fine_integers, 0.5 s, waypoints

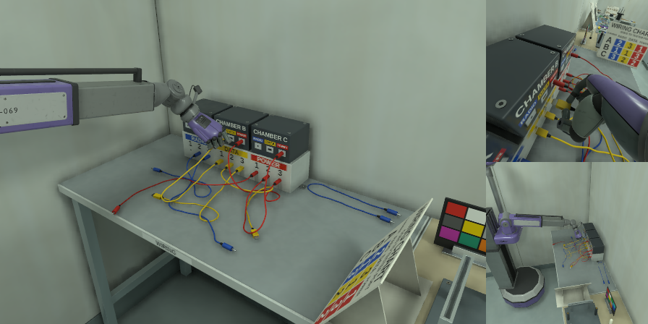R 836 30 888, 43 12 -90, 12 -99 -7, 0, tips 18 34 104, 19 60 104, 7 32 70, -8 29 64, -17 31 57. Base. Camera 71 -849 1423, 62 63 -46, 70 -71 -2
83619,2960,88771,-29638,-1486,-6744,0,1780,3444,10399,1937,6017,10383,693,3248,7043,-801,2887,6433,-1695,3116,5698,0,0,0

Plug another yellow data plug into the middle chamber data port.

84363,2693,88653,-29533,-1600,-6867,0,1779,3645,10199,1955,5616,10184,693,3249,7120,-781,2977,6392,-1680,3108,5848,22,6,0
